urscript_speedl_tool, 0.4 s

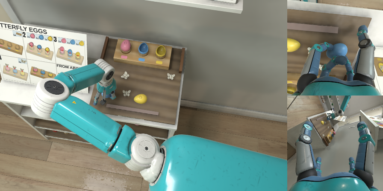R 551 839 424, -94 29 16, 4 -38 92, 126, tips 0 -73 123, 72 0 123, 0 72 123, -72 0 123. L -140 1167 512, 0 100 -1, -76 -1 -65, 44, tips 0 75 123, 16 0 122, 0 17 79, -37 0 126. Base. Camera 1221, 1 92 40, 100 -1 0

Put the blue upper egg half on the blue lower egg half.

speedl(in_tool([0.000, 0.000, 0.000, 0.00, 0.00, 0.00]), a=5) # right
rq_move(0) # right
set_thumb([0.000, 0.000, 0.000]) # right
set_index([0.000, 0.000, 0.000]) # right
set_middle([0.000, 0.000, 0.000]) # right
set_ring([0.000, 0.000, 0.000]) # right
speedl(in_tool([-0.037, -0.146, -0.095, 0.01, 0.00, -0.62]), a=5) # left
rq_move(164) # left
set_thumb([0.000, 0.000, 0.000]) # left
set_index([0.000, 0.000, 0.000]) # left
set_middle([0.000, 0.000, 0.000]) # left
set_ring([0.000, 0.000, 0.000]) # left
set_base([0.000, 0.000, 0.000])
